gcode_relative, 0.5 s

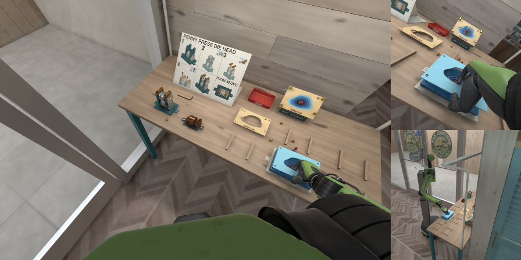R 283 -470 54, 8 10 -99, 81 -59 0, 15, tips 17 26 107, 18 67 107, 6 45 63, -10 43 56. Base. Head -8 58. Camera 119 -10 782, 53 -7 -85, -14 -99 0

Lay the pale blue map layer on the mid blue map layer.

G91 G1 X-0.9 Y-0.3 Z-5.6 A1.4 B-1.4 C-0.5 S0.0
